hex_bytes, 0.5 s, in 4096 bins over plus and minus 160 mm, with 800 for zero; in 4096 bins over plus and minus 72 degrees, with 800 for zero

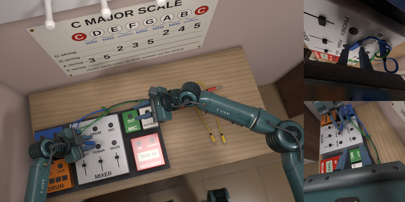R -59 874 206, -79 60 -13, -16 1 99, 28. L -243 959 113, 47 86 21, -40 0 92, 26. Base. Camera 1039, -1 96 27, 100 1 0

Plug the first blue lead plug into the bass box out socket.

800800800800800800BDF82680782E7F6683806C27800800800
